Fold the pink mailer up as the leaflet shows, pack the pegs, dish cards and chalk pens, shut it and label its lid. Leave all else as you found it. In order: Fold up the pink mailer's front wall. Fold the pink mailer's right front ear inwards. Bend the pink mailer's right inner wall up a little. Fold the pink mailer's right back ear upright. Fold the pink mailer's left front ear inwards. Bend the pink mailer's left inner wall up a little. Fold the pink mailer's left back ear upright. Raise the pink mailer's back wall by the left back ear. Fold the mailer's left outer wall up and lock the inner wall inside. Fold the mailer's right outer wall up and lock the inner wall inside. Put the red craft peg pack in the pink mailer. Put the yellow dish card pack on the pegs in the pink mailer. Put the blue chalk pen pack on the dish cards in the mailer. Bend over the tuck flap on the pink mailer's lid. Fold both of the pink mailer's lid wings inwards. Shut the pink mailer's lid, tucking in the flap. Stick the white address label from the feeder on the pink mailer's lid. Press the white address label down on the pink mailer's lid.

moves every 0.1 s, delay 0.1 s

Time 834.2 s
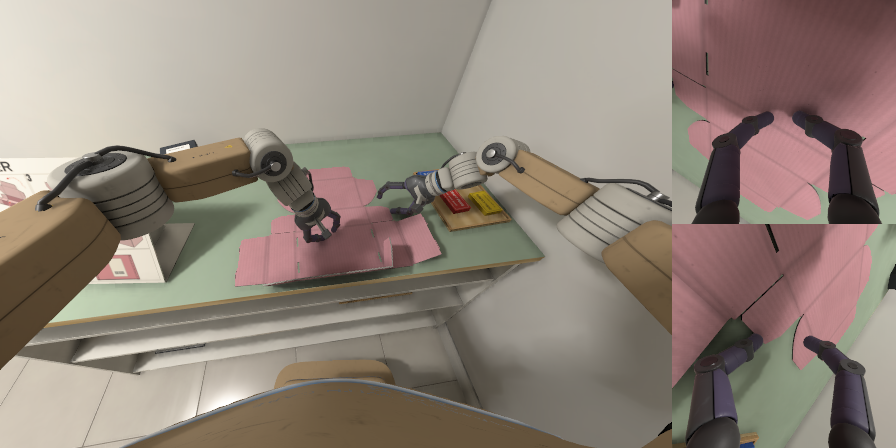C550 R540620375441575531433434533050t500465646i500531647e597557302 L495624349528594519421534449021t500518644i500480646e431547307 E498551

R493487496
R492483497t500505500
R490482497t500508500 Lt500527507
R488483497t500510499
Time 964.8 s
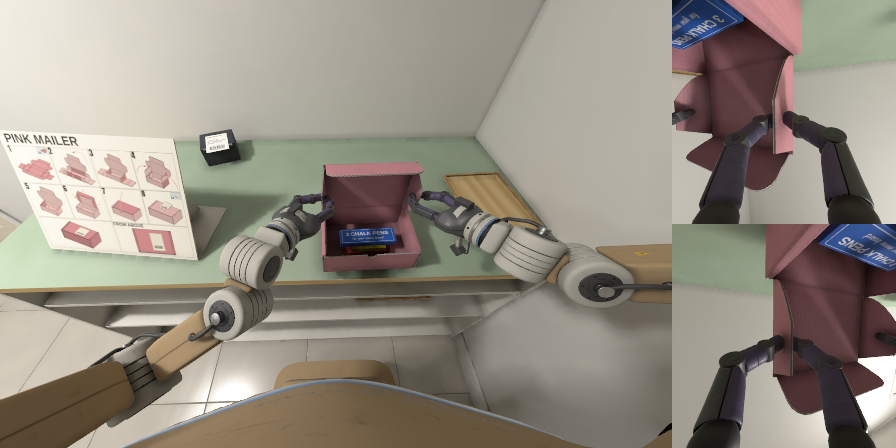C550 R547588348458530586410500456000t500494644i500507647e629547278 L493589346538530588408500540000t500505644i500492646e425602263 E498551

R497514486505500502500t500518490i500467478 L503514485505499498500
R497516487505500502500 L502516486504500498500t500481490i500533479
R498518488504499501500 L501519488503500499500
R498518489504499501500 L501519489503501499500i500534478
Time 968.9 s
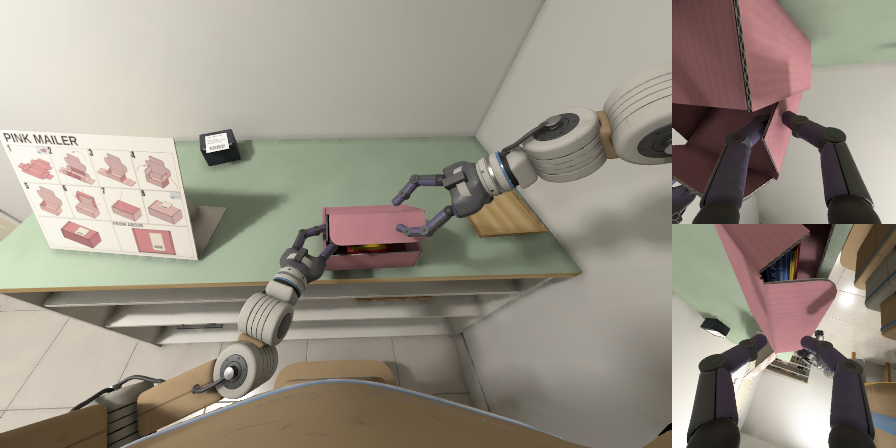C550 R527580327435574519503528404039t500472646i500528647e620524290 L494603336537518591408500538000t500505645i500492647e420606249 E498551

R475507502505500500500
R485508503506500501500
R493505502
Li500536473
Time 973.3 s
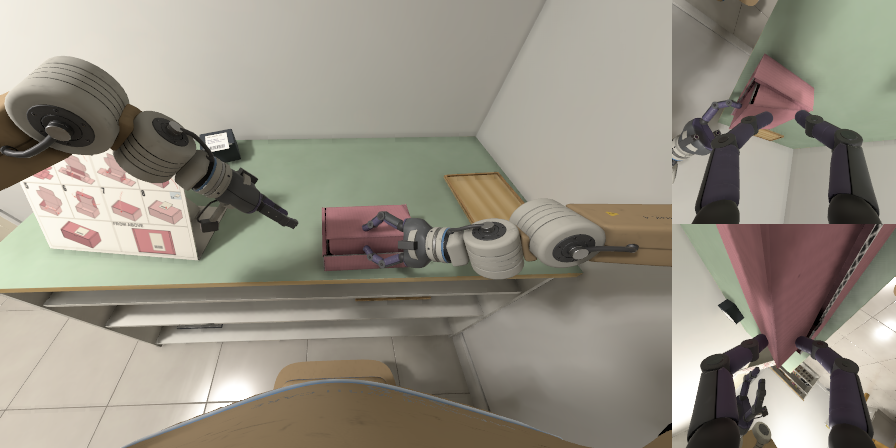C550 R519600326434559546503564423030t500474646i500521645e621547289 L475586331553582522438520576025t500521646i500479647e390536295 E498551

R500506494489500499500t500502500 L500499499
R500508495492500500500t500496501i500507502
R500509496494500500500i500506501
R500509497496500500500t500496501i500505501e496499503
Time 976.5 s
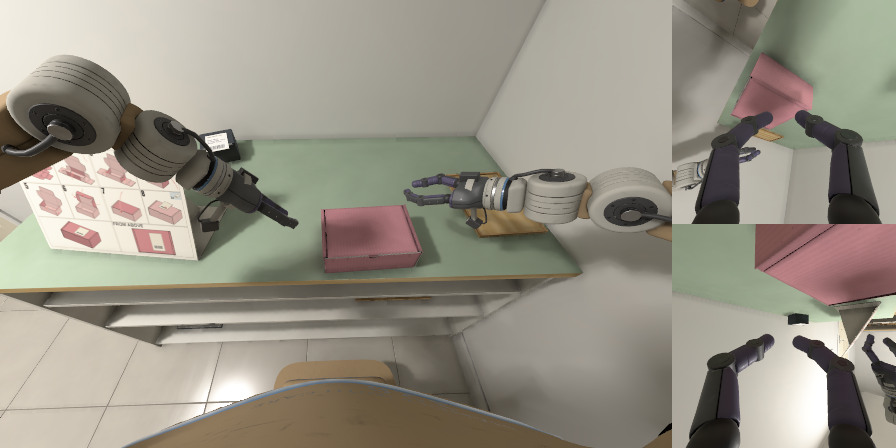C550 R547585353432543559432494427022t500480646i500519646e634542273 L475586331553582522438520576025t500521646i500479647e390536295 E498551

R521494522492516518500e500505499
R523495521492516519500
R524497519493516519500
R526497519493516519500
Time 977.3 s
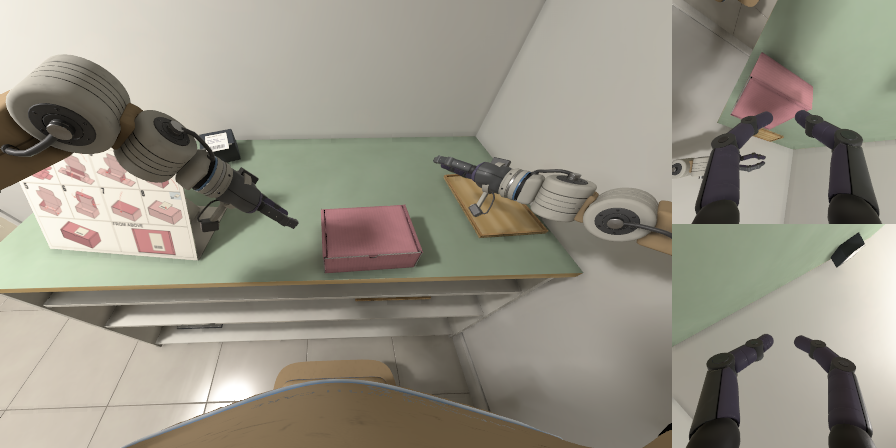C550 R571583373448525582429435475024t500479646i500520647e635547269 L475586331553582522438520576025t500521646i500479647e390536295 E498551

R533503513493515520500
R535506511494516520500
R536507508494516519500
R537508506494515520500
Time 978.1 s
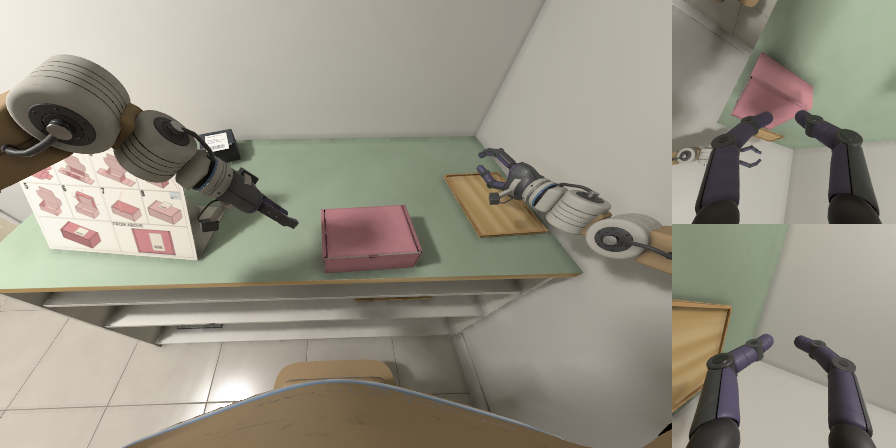C550 R602589382474519595473404512024t500479646i500520647e635551266 L475586331553582522438520576025t500521646i500479647e390536295 E498551

hold
R498498499
hold
hold
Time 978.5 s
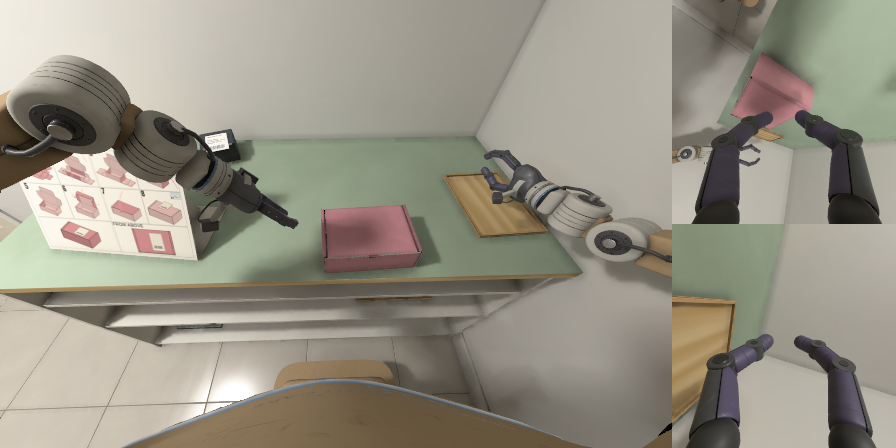C550 R604590382477519595477404514024t500479646i500520647e635552266 L475586331553582522438520576025t500521646i500479647e390536295 E498551

hold
R498497498 L498499499
hold
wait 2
B500502503
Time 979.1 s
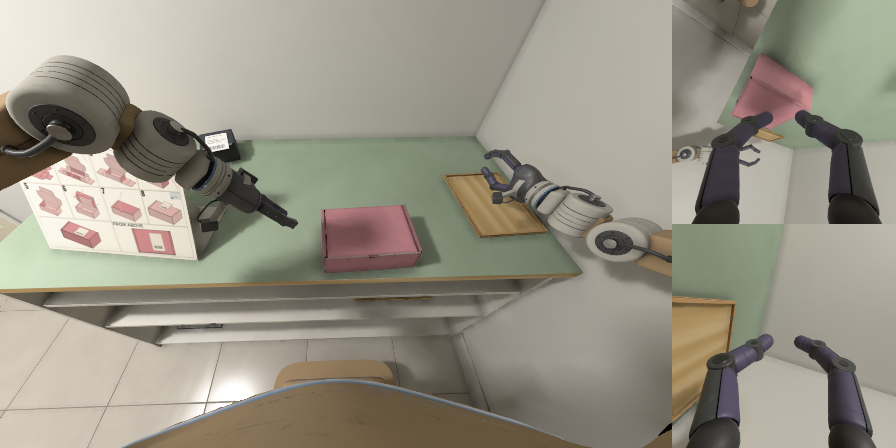C550 R604590381477519595477404514024t500479646i500520647e635551266 L475586331553582522438520576025t500521646i500479647e390536295 E498551

B500507514
B500515530
B499521544
B499527557
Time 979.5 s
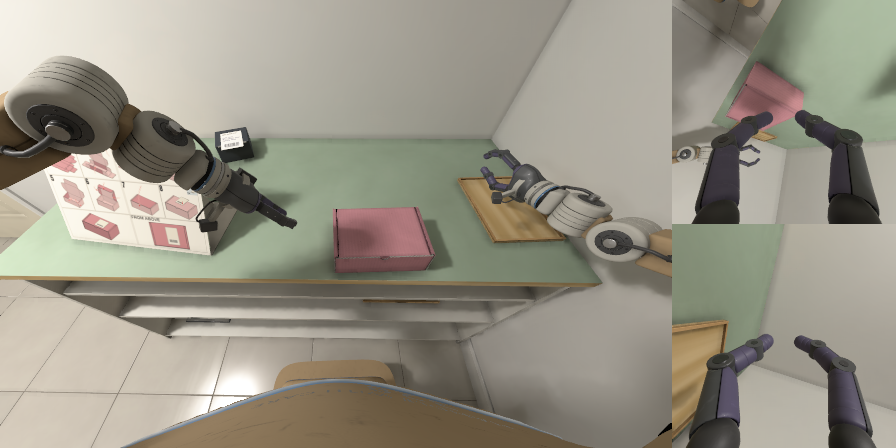C550 R603590381477519595477404514024t500479646i500520647e634551266 L474586331553582522438520576025t500521646i500479647e388536295 E498551

B499531565
B498534570
B498533569
B498532566
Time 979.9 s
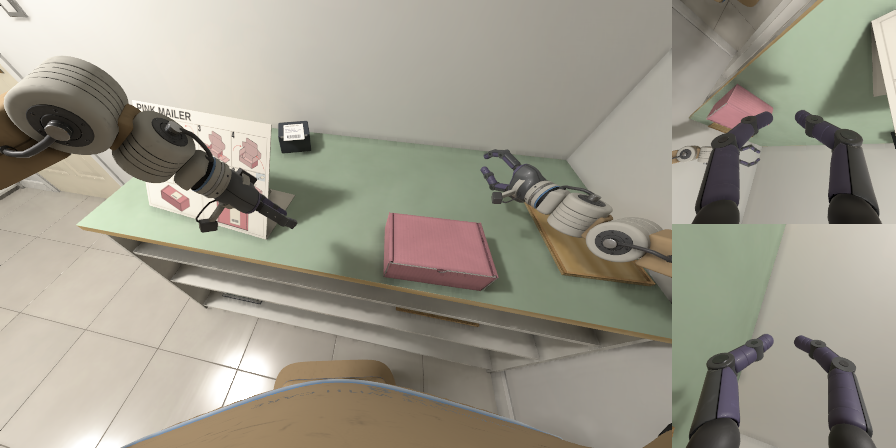C551 R604590381477519595477404514024t500479646i500520647e638551262 L475586331553582522438520576025t500521646i500479647e393536298 E498551

B498528558
B499522546
B500516533
B500507516
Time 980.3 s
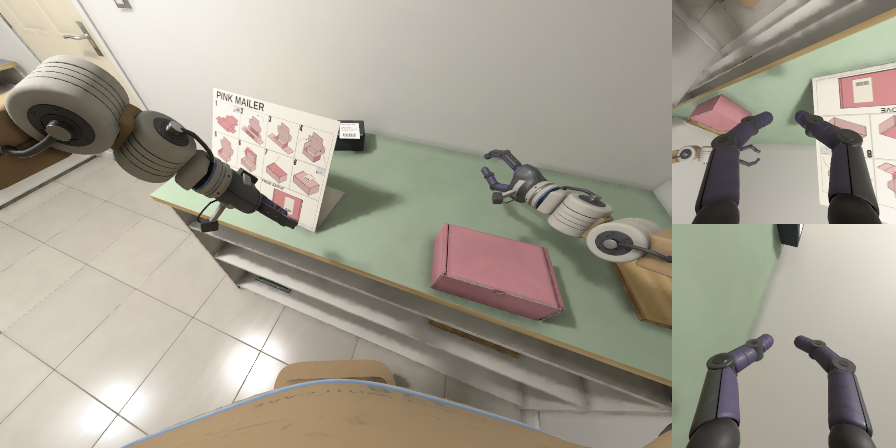C550 R604590381477519595477404514024t500479646i500520647e637551264 L475586331553582522438520576025t500521646i500479647e392536296 E498551

B502503510
B507505517
B512510532
B518514546
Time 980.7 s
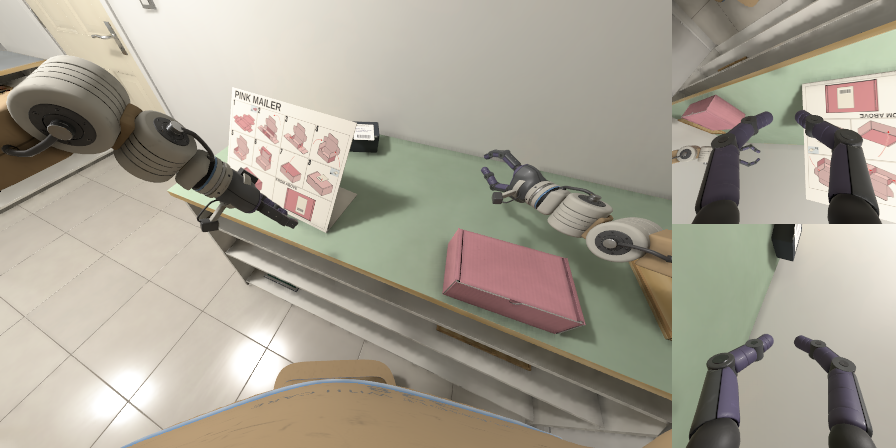C550 R604591382477519595477404514024t500479646i500520647e634552267 L474586332553582522438519576025t500521646i500479647e388536296 E498551

B522517558
B525520566
B526522569
B525521567
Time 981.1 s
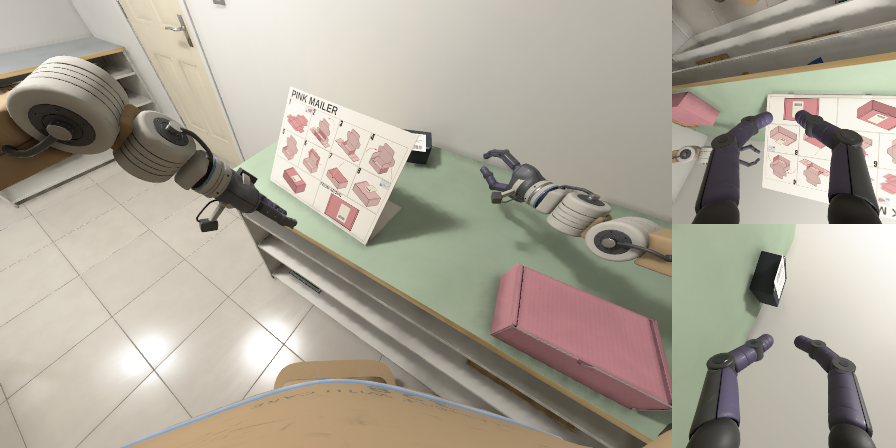C551 R604590382477519595477404514024t500479646i500520647e635551266 L474586331553582521438520576025t500521646i500479647e389536295 E498551

B523519562
B521517555
B517513543
B511508528
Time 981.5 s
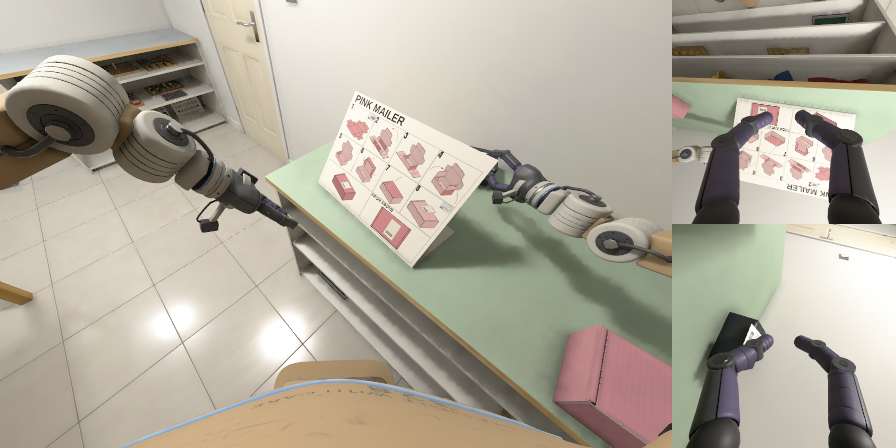C551 R604590381477519595477404514024t500479646i500520647e636551265 L475586331553582521438520576025t500521646i500479647e390536295 E498551

R501498498 B505504513
hold
L501498498
hold
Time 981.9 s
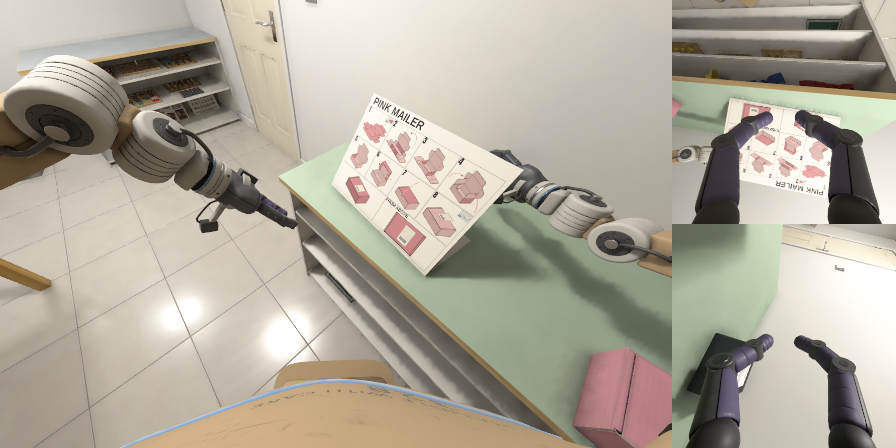C550 R604590381477519595477404514024t500479646i500520647e635551266 L475586331553582522438520576025t500521646i500479647e389536295 E498551

hold
hold
hold
R512505496499505505500
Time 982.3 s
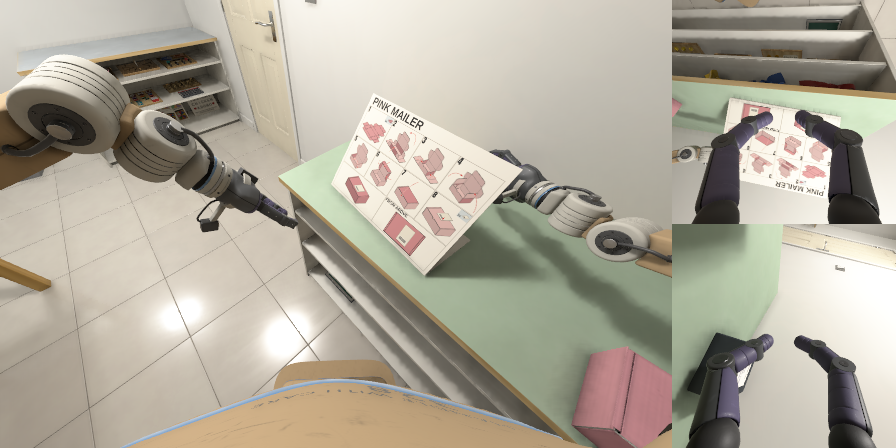C550 R604590382477519595477404514024t500479646i500520647e635551266 L475586331553582522438520576025t500521646i500479647e390536295 E498551

R526513493498509511500
R531517492497511513500
R530516492497511513500
R530516492498512513500
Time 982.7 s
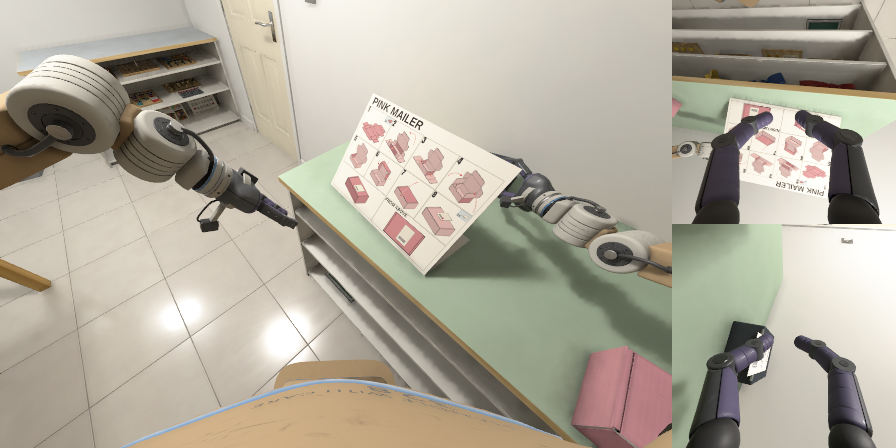C550 R615596379486520597494402519024t500479646i500520647e635553264 L475586331553582522438520576025t500521646i500479647e390536295 E498551

R528515493498511512500
R517508496499507508500
R505501498
hold
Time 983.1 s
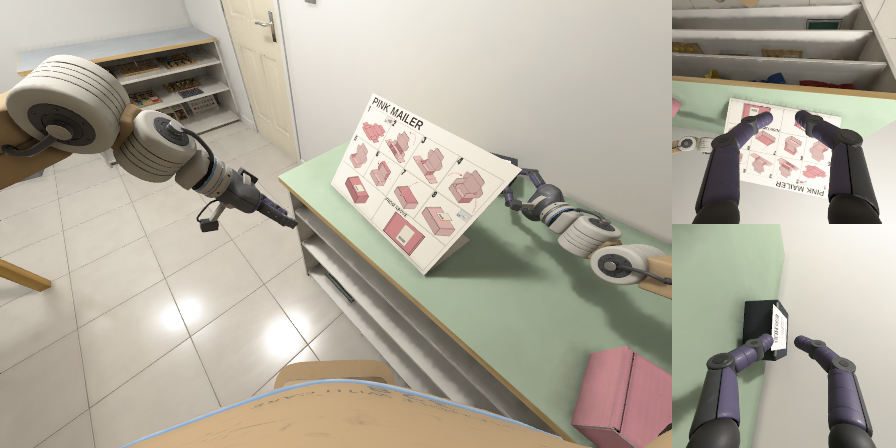C550 R625602377496520598512403521024t500479646i500520647e635556262 L475586331553582522438520576025t500521646i500479647e389536295 E498551

hold
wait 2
R498498500
hold
hold
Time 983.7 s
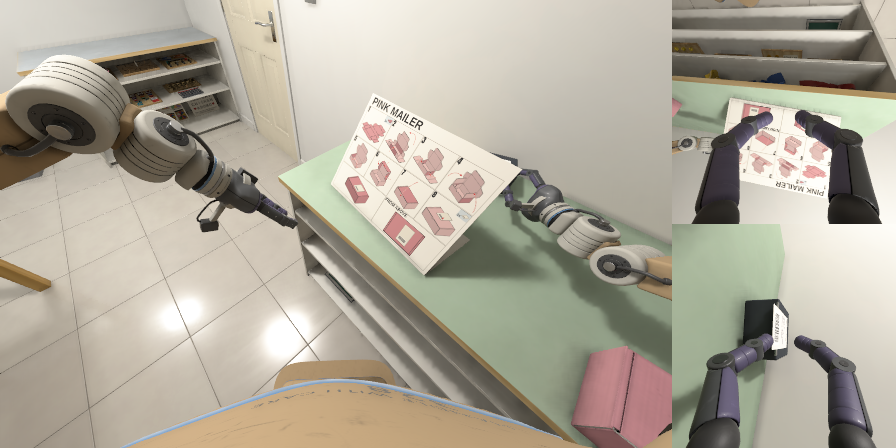C550 R625602377496521598511403521024t500479646i500520647e635556263 L475586331553582522438520576025t500521646i500479647e389536295 E498551

hold
R498504507501500499500t500501500i500499500
R497511514503500498500
R498513516504500498500
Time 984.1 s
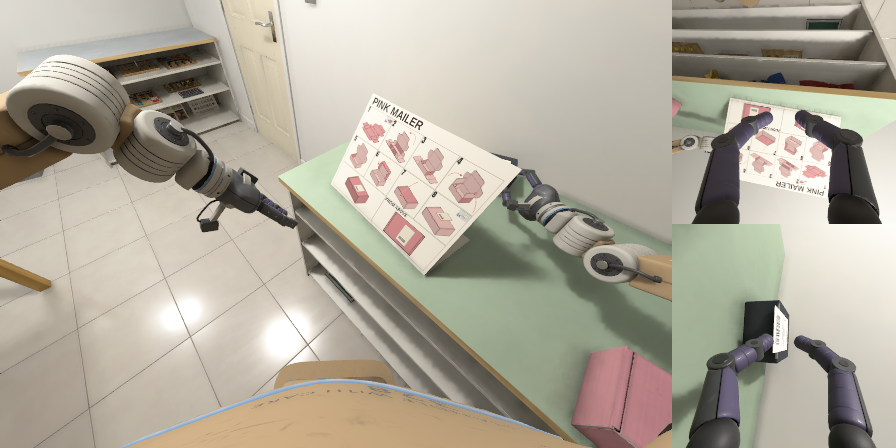C550 R624604380496519598510403520023t500480646i500520647e634557264 L475586331553582522438520576025t500521646i500479647e390536295 E498551

R498511515503500498500
R499506514
R500503513501501499500
R501500512
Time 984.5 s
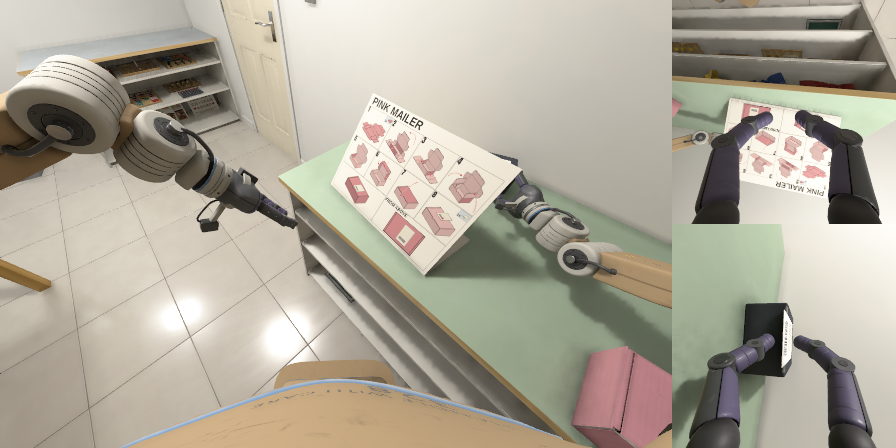C550 R624609387496516599508402516022t500480646i500519647e628565271 L475586331553582522438520576025t500521646i500479647e390536295 E498551

R501499511
R501498506
R500498501
hold
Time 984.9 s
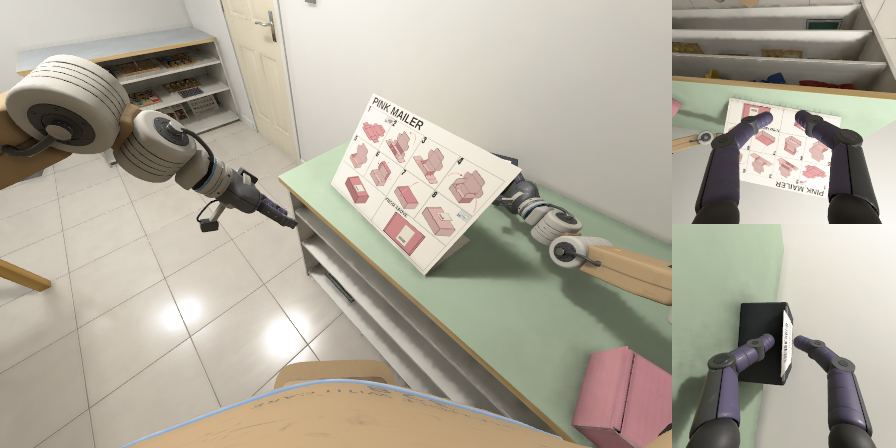C550 R625609391496516599508402516022t500480646i500519647e624567275 L475586331553582522438520576025t500521646i500479647e390536295 E498551

Rt500505500i500495500
hold
Rt500505500i500495500
Rt500505500i500495500
Rt500505500i500495500
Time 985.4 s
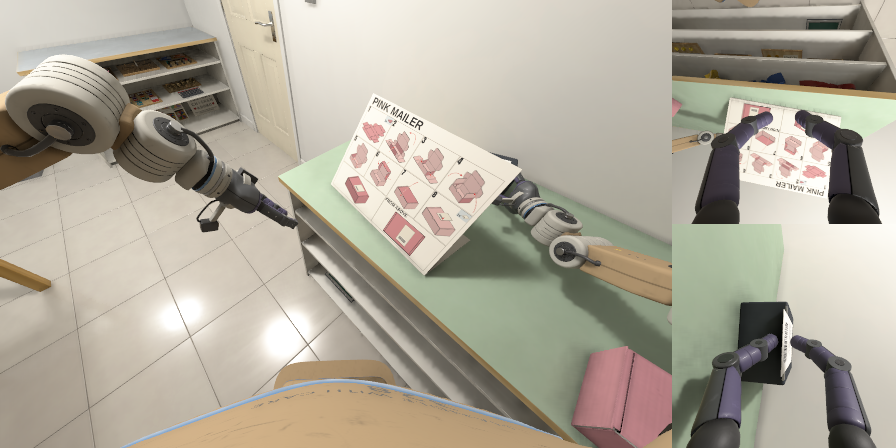C550 R625609391497516599508402516012t500486646i500514647e624567275 L475586331553582522438520576025t500521646i500479647e390536295 E498551

Rt500505500i500495500
Rt500505500i500495500
Rt500505500i500495500
Rt500502500i500497500
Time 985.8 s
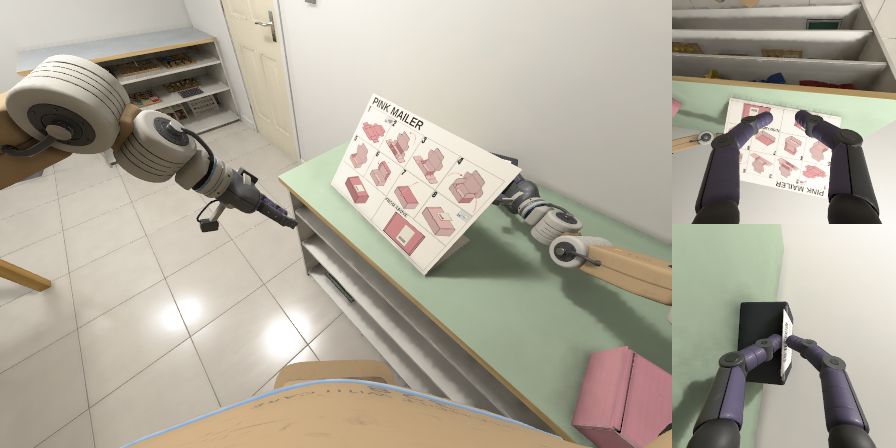C550 R625609391497516599508402516000t500492646i500509647e624567275 L475586331553582522438520576025t500521646i500479647e390536295 E498551

Rt500508496i500487494
Rt500516491i500475486
Rt500522486i500468478
Rt500521487i500469479
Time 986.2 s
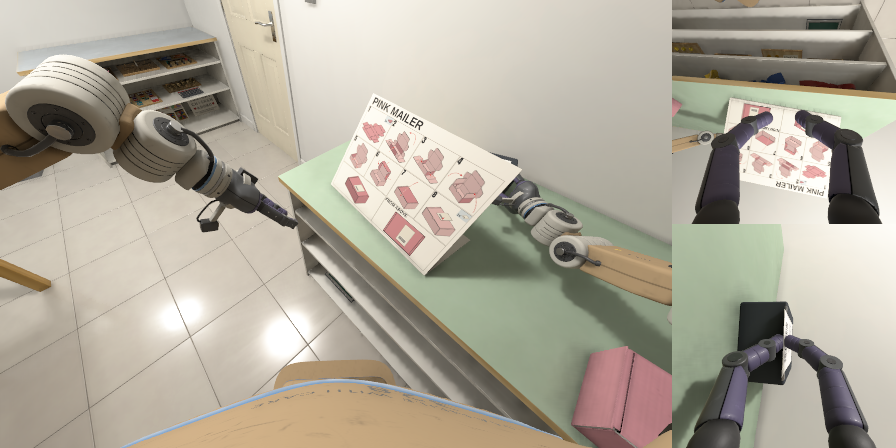C550 R625609391497516599508402516000t500495645i500506646e624567275 L475586331553582522438520576025t500521646i500479647e390536295 E498551

R498497498i500469480
R497493496t500521488
R496489493
R494485488e511487494
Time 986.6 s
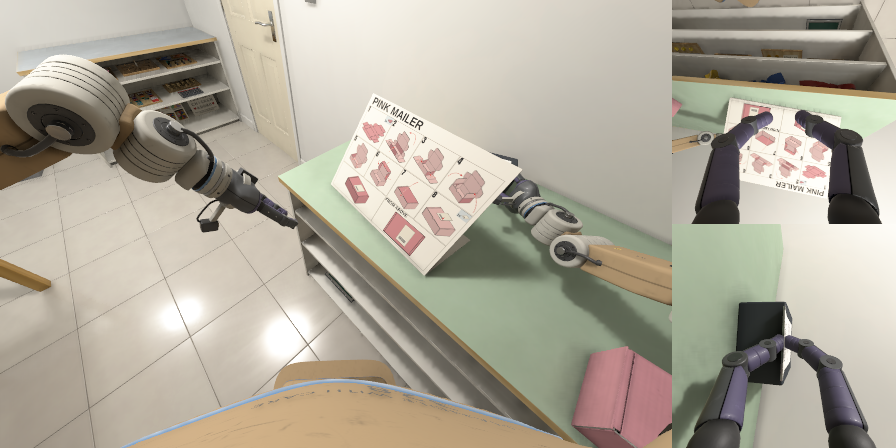C551 R625608391497516599508402516000t500495645i500506646e625566274 L475586331553582522438520576025t500521646i500479647e389536295 E498551

R494482487
R492480487
R491480485
R491476483
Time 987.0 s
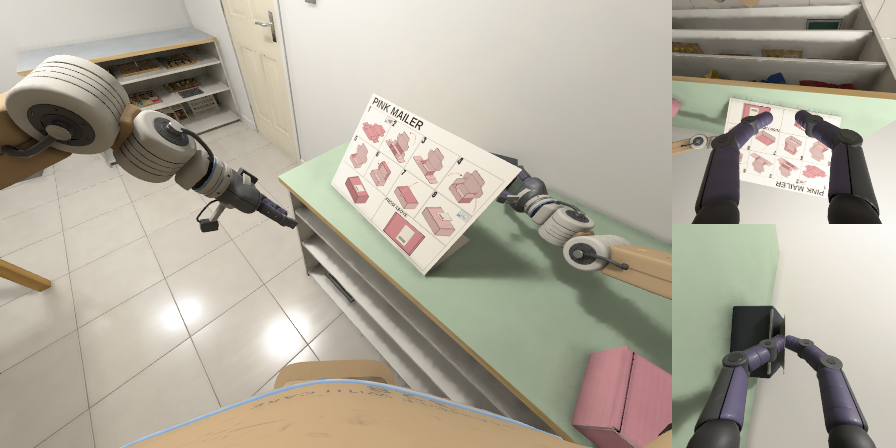C550 R623602386497516599508402516000t500495645i500506646e631560270 L475586331553582522438520576025t500521646i500479647e390536295 E498551

R490473482
R489469481
R489466481501499500500 L499499500499499500500t500506500i500494500
R490476487501498501500 L501499502496492497500t500515500i500485500
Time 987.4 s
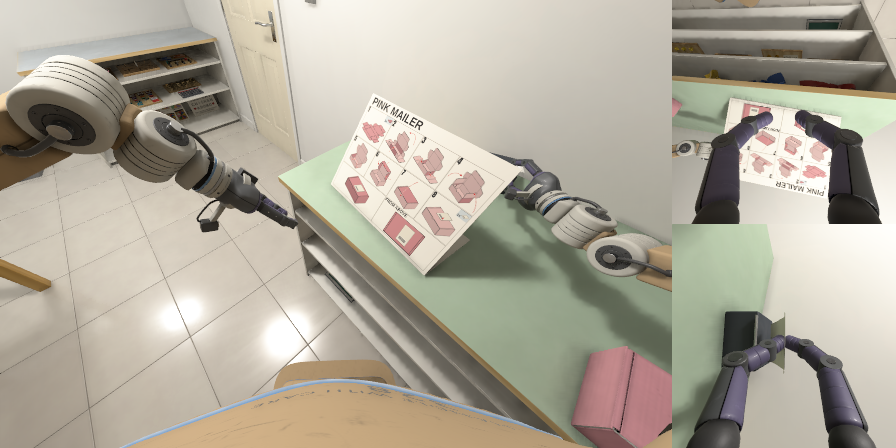C550 R619591379497516599508402516000t500495645i500506646e636553262 L475586331553582521438520576025t500521646i500479647e390536295 E498551

R492490494501496501500 L502499504493485495500
R493496497501496501500 L503500506491482494500t500509500
R494496497500496501500 L504500507491482494500
R494496497500496501500 L504500507491482493500
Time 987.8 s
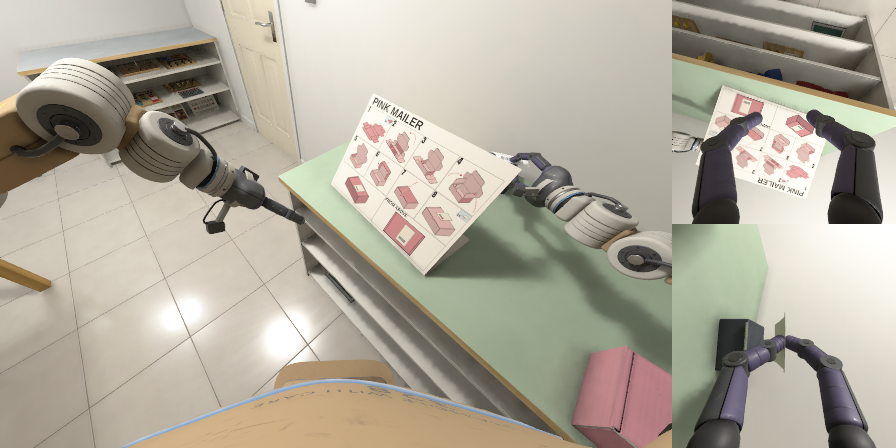C550 R615585375492515599509402515000t500495645i500506646e639549258 L476586334554581524425533558054t500536646i500465647e391538296 E498551

R494496497501496501500 L504499506491483494500
R495496498 L502499503495489496500
R498497498500499500500
hold
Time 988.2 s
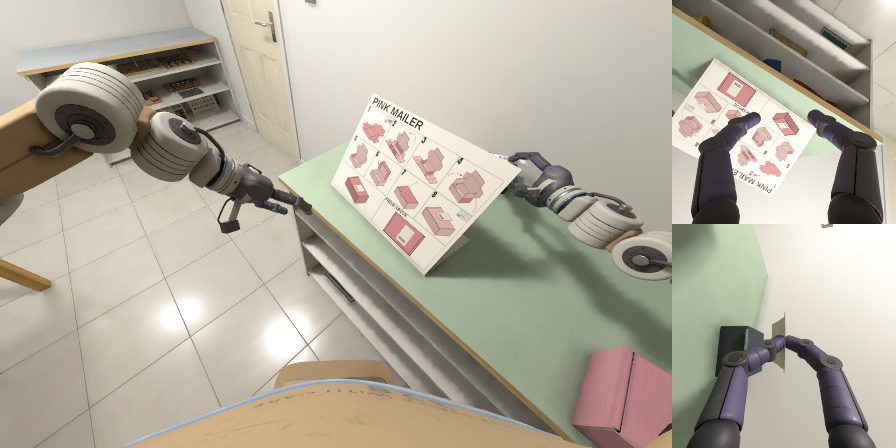C550 R613584374488514598509402515000t500495645i500506646e639548258 L478586336554580526418543539055t500536646i500464647e392539297 E498551

R499498499 L499499499500500500500
L499499499
hold
B499499493
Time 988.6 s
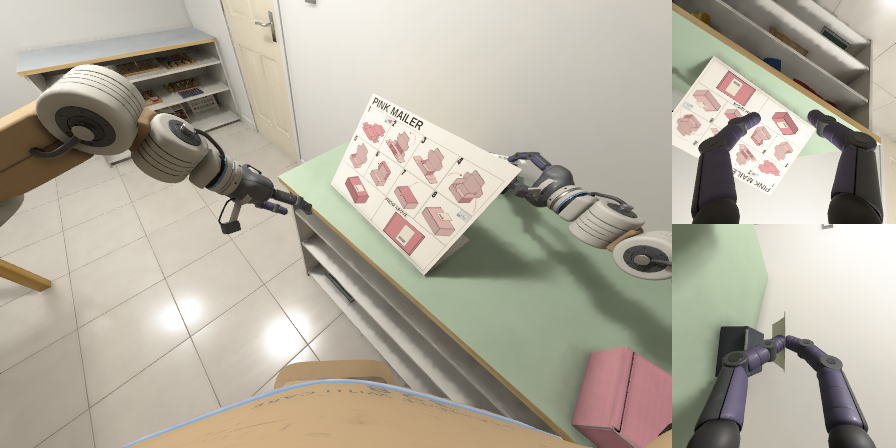C550 R613584374488514598509402516000t500495645i500506646e639548258 L478586336554580527418543538055t500536646i500464647e392539297 E498551

B496496480
B493492466
B491489453
B488488441
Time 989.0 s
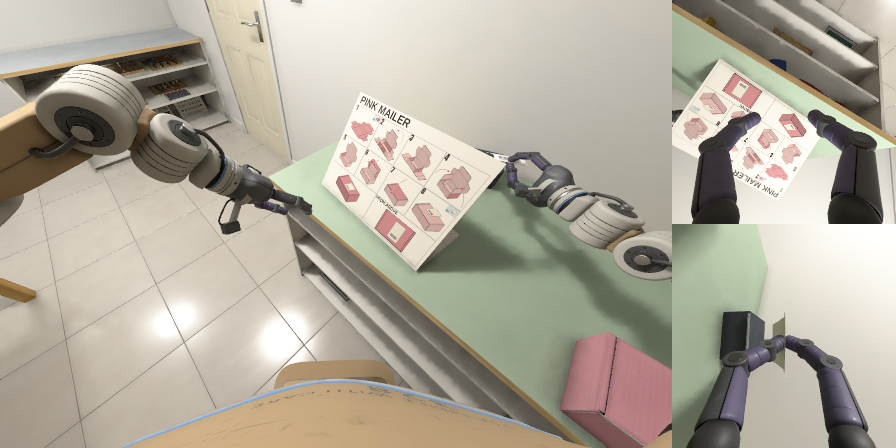C551 R613584374488514598509402516000t500495645i500506646e639548257 L478587336554580526418543538055t500536646i500464647e393539296 E498551

B486486434
B485485430
B485485427
B486485430
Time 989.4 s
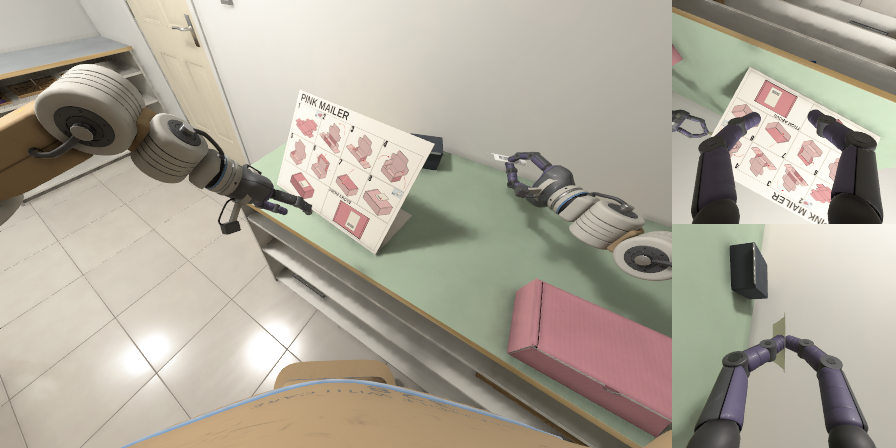C550 R613584374488514598509402516000t500495645i500506646e640548253 L478586336554580526418543539055t500536646i500464647e394539299 E498551

B486485433
B488487442
B490490452
B492492463
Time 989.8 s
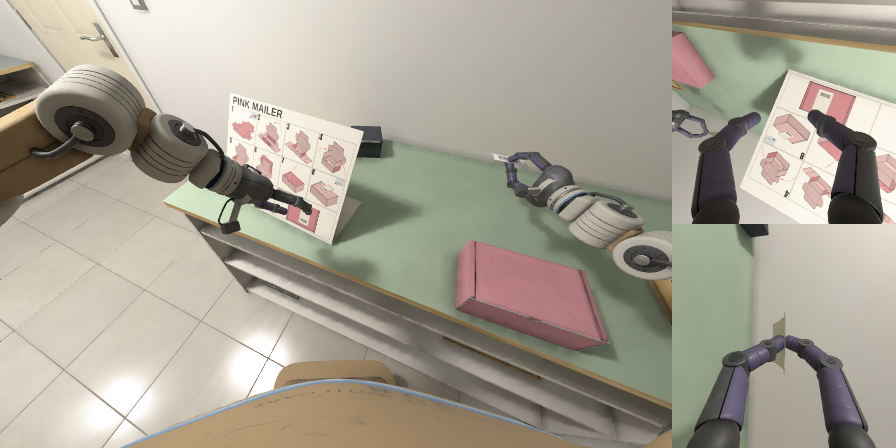C550 R613584374487514598509402516000t500495645i500506646e638548258 L478586336554580526418543538055t500536646i500464647e391539297 E498551

B495495478
B498498490
B500497490
B499493478
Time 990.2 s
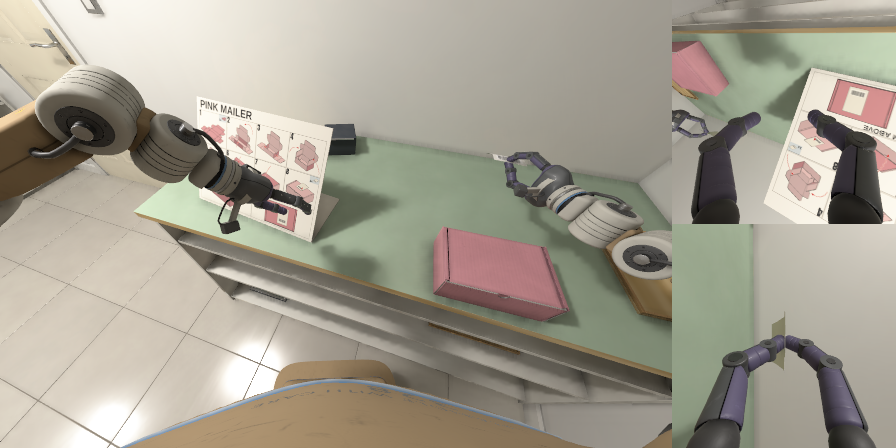C550 R612584375487514598509402516000t500495645i500506646e638548258 L477586337554580527418543538055t500536646i500464647e391539297 E498551

B497490464
R502499497 B497486451
B496483440
B495481432
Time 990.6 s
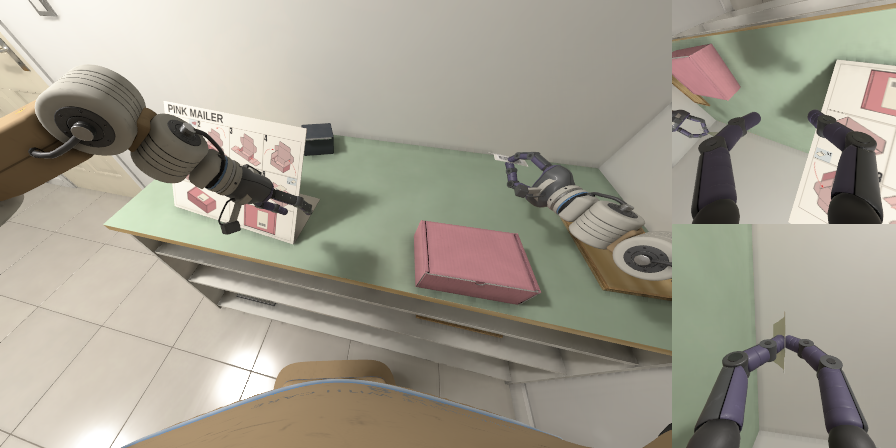C550 R613584374488514598509402516000t500495645i500506646e641548254 L478586336554580527418543539055t500536646i500464647e395539299 E498551

B495479428
B495479428
B494480430
B495481437
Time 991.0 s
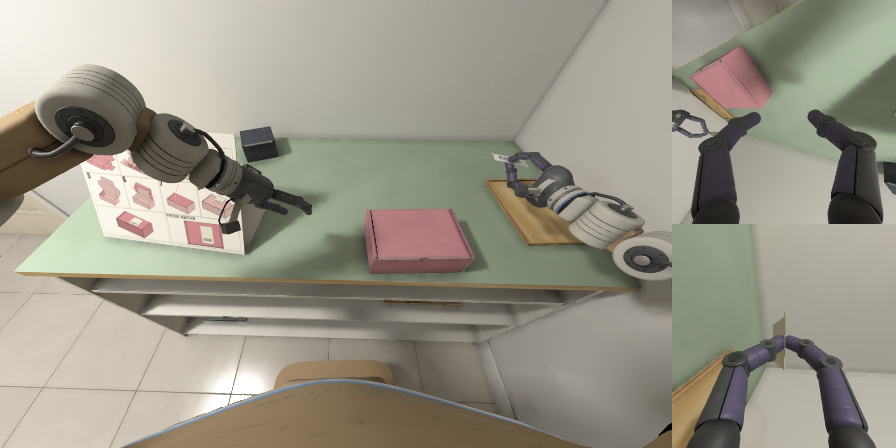C551 R613584374488514598509402516000t500495645i500506646e640548254 L478586336554580526418543538055t500536646i500464647e395539299 E498551

B496484446
B497487455
B498491470
B499495484
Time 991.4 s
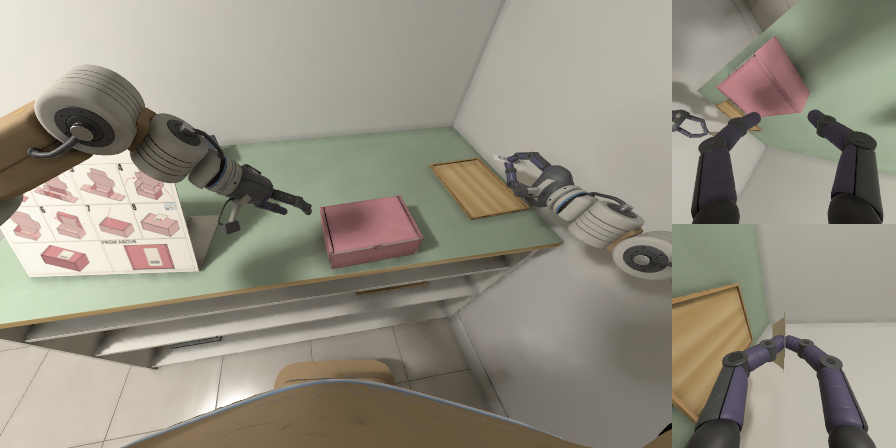C550 R612584374487514598509402516000t500495645i500506646e639548257 L477586336554580526418543538055t500536646i500464647e392539297 E498551

hold
hold
hold
hold
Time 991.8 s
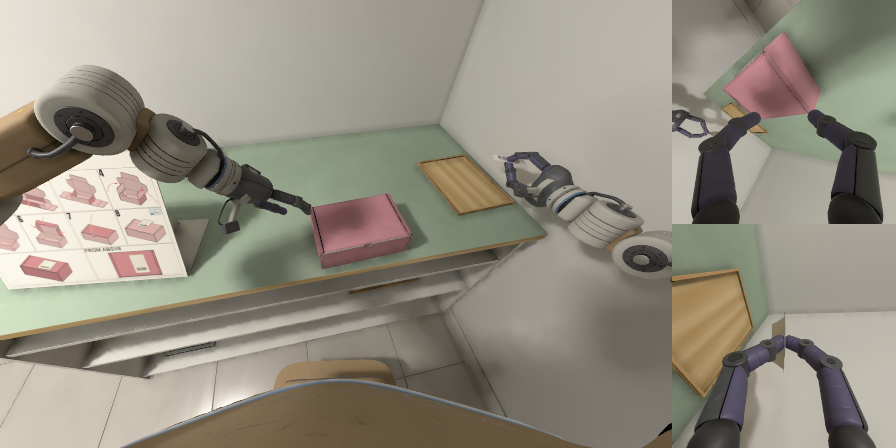C550 R612584374487514598509402516000t500495645i500506646e639548258 L478587336554580527418543538055t500536646i500464647e392539297 E498551

R497498498500499500500 L501499500499498500500
R480494492500496500500 L505499505495491497500
R463491486500492500500 L510498510490483494500
R455491483500489500500 L512498513487478493500
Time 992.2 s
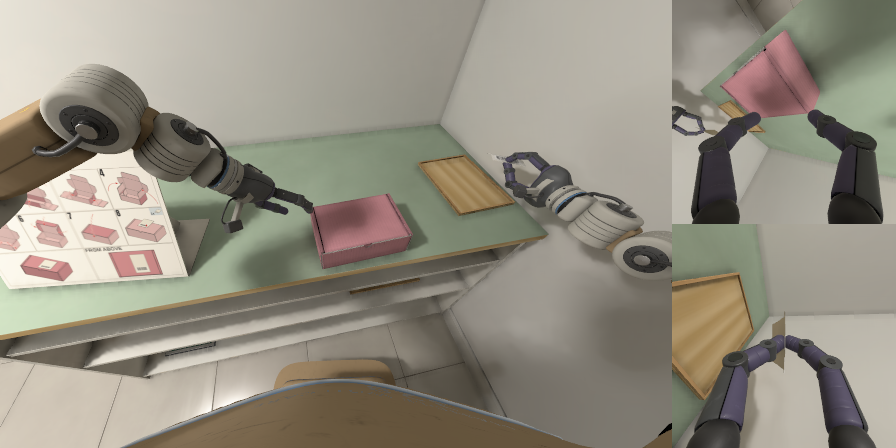C550 R609583373485514598509402516000t500495645i500506646e639548258 L479587338554580527417545532055t500536646i500464647e393540297 E498551

R454493483501489500500t500520488i500468479 L512499513487478494500
R454494482500489499500 L512500513488478494500
R455495482500489499500 L512499512488478493500
R455496482500489500500 L512499512489478493500
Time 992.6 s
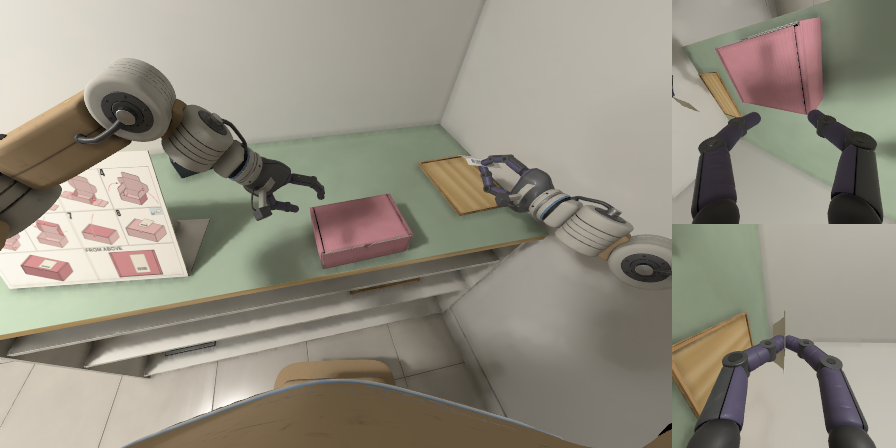C550 R587581365468515594505402517000t500495645i500506646e639548257 L485587344552580529418557490055t500536646i500464647e403540302 E498551

R454497481500489500500 L512500512489477493500
R455499482499490500500 L511501511489478493500e517498506
R454500481499490499500 L511501510488478493500e515493505
R454502480499490499500 L511500511489477493500e517496505
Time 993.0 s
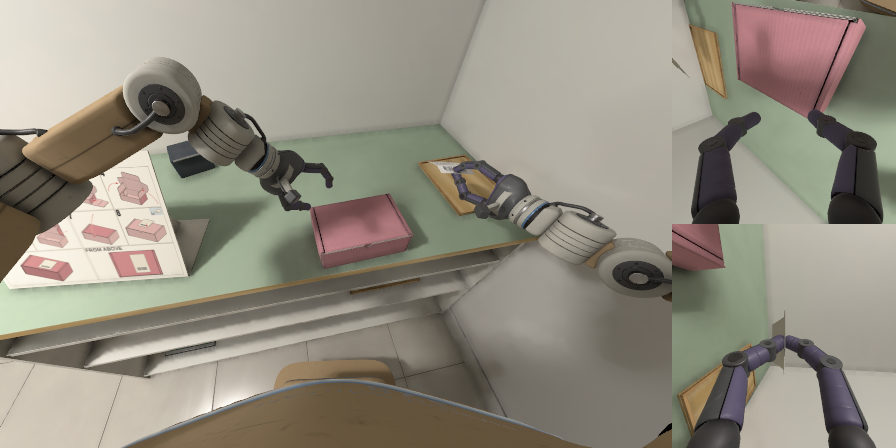C550 R567580357454516588502402519000t500495645i500506646e637551260 L491588350550581531435559453055t500536646i500464647e410539305 E498551

R456503481499490500500e492508515 L510500510490478493500e517500505
R455504481499490500500 L510501509490477493500
R455505481499491499500 L510501509490477493500
R455507480498491499500 L510501509489477493500
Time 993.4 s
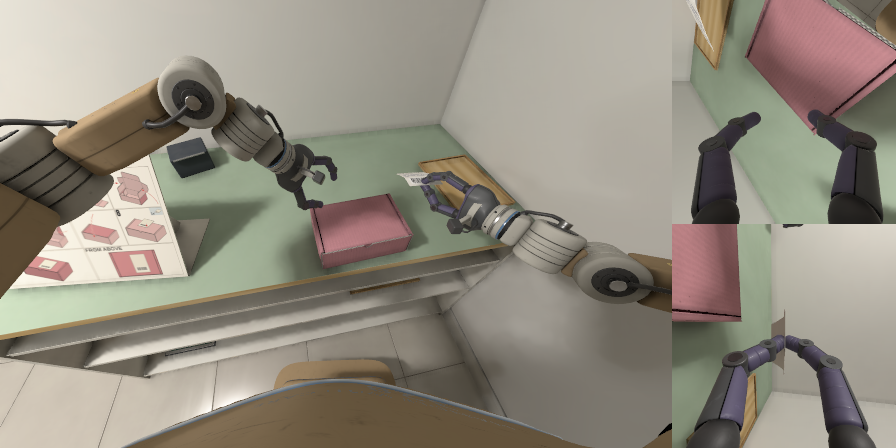C550 R547583349442517580499402520000t500495645i500506646e634556266 L496588355547581535462554425055t500536646i500464647e418540306 E498551

R455508479498491499500 L510501509490477492500
R457511479498491499500 L510501508491477492500
R460511481498492500500 L509500507492478493500
R475506487499495500500 L505500504495486496500
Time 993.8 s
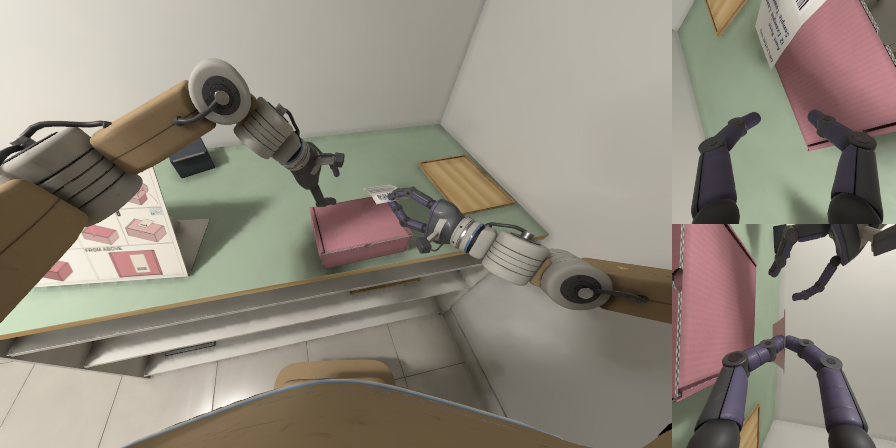C550 R528587341433520571495403523000t500495645i500506646e627564273 L501589360544582537496543410055t500536646i500464647e426541307 E498551

hold
R498499498
L499498498
hold
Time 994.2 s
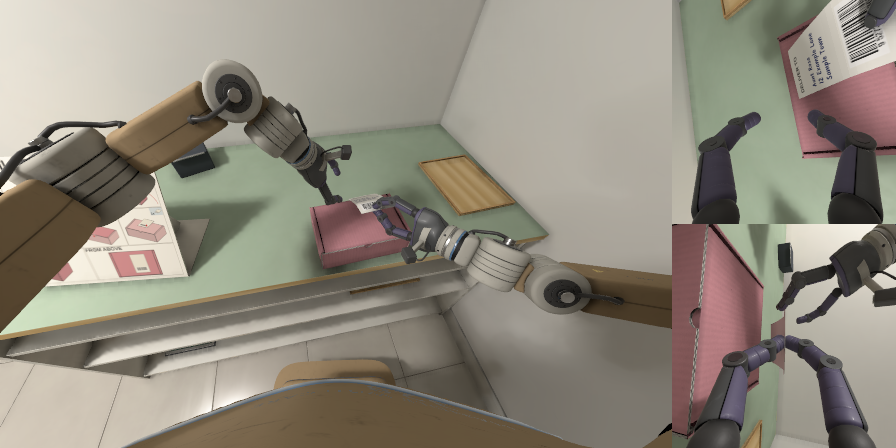C550 R524589339431521569494403523000t500495645i500506646e626565274 L502590361542582539505540409055t500536646i500464647e427541307 E498551

hold
R501499499
R502499498
hold
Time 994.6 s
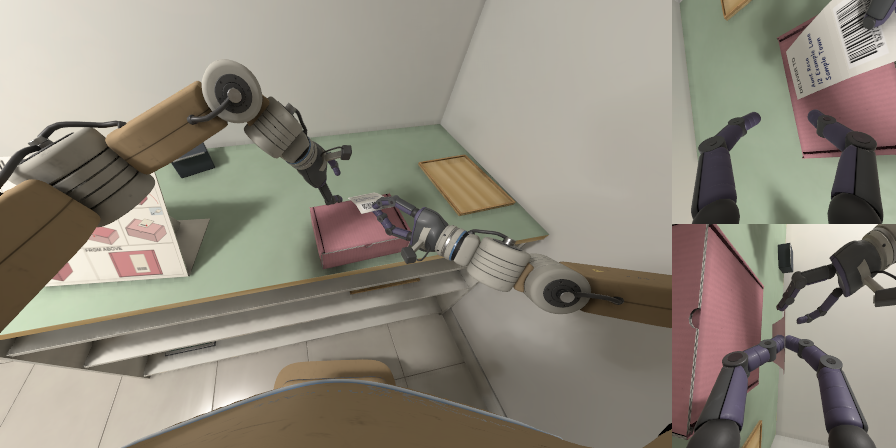C550 R524589339431521569494403523000t500495645i500506646e626565273 L502590360542582539505541409055t500536646i500464647e427541307 E498551

hold
hold
R496508501498499499500 L503500499
R495518502495499499500 L507502499
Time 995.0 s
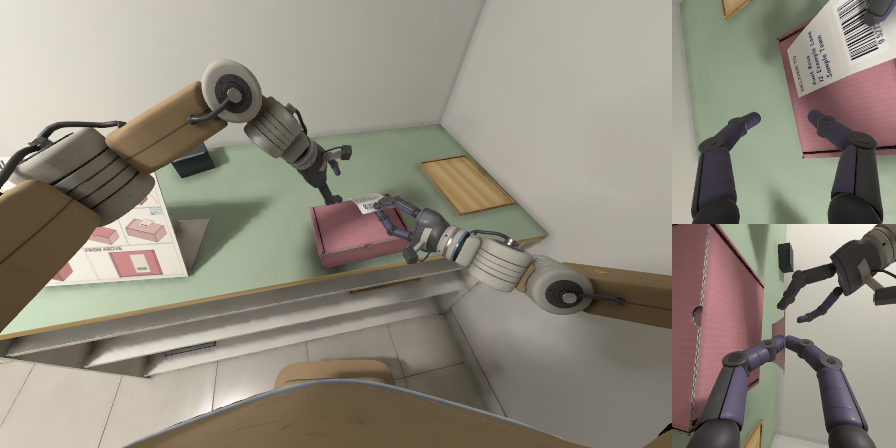C550 R524589339431521569494403523000t500495645i500506646e626565273 L502590360542582539505541409055t500536646i500464647e427541307 E498551

R496518501493499498500 L509503498
R496514500490499497500e497491511 L509502498
R496510499487499496500e498484515 L509502498
R498507499485500495500 L508502499
